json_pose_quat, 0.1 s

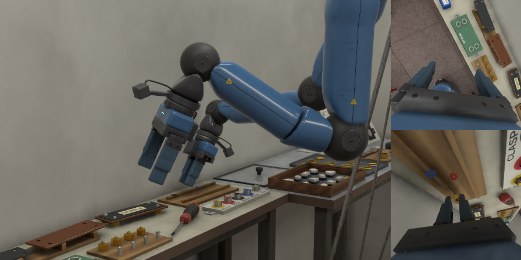R 601 -206 52, 27 42 -87, -84 54 0, 20. L 402 401 231, 37 21 -91, 63 -77 8, 94. Base. Camera -159 1486 504, 39 -91 -16, -92 -40 -1
{"right": {"position": [0.601, -0.206, 0.052], "rotation": [0.228, -0.465, 0.847, 0.124], "gripper": 0.020}, "left": {"position": [0.402, 0.401, 0.231], "rotation": [0.035, -0.917, -0.335, -0.213], "gripper": 0.094}, "base": [0.000, 0.000, 0.000]}

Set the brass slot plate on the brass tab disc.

{"right": {"position": [0.588, -0.196, 0.059], "rotation": [0.236, -0.400, 0.879, 0.107], "gripper": 0.018}}
